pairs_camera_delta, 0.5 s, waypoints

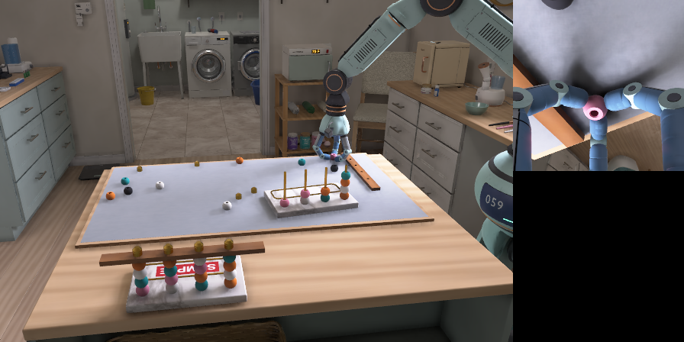R 241 -37 1408, 0 92 38, -63 -30 72, 18, tips 0 -20 132, 13 7 132, -14 8 132. Base. Camera 516, -1 -92 -38

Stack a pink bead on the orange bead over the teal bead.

position x=-9 y=-18 z=-50 rotation rx=+0.1 ry=+0.2 rz=+0.0 grip=-14 thumb thumb_x=+0 thumb_y=+2 thumb_z=-1 index index_x=-2 index_y=-1 index_z=-1 middle middle_x=+2 middle_y=-1 middle_z=-1 | base forward=+0 left=+0 turn_left=+0.0
